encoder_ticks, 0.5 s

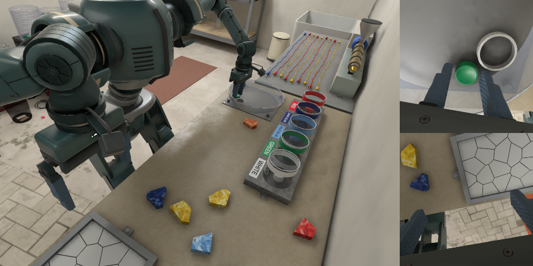R joints 108 88 -84 125 -75 110 -141, 305 -373 256, 0 0 -100, 1 -100 0, 110. L joints 66 104 -96 131 75 -65 22, 240 413 26, -1 0 -100, -16 -99 1, 36. Torso joints 392. Base. Camera 571 -520 585, -37 68 -64, 85 53 7
3281,3052,1097,3475,1199,3295,447,110,2799,3227,961,3540,2898,1308,2293,36,392,0,0,2048

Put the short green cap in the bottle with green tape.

3280,3052,1097,3475,1199,3296,447,110,2792,3219,952,3534,2886,1322,2299,25,392,0,0,2048
